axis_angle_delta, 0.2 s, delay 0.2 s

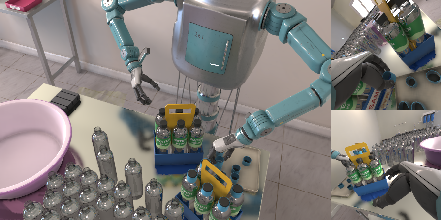R 346 -131 166, -9 81 -57, 99 11 0, 77, tips 15 1 124, 22 93 125, 4 92 125. L 464 244 115, 1 0 -100, -64 77 -1, 27, tips 15 -25 124, 21 -67 125, 4 -68 125. Base. Camera 1123 385 1003, -61 -36 -71, -52 85 2

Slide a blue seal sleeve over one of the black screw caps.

right position: 0.0 0.0 0.0; gripper: 7.7; thumb: 0.0 -0.1 -0.1; index: 0.0 0.0 0.0; middle: 0.0 0.0 0.0
left position: -1.1 -3.9 9.0; rotation: -0.02 0.03 1.00 8.6; gripper: 1.2; thumb: 0.0 -0.6 -0.1; index: 0.0 0.2 0.0; middle: 0.0 0.3 -0.1
base: 0.0 0.0 0.0
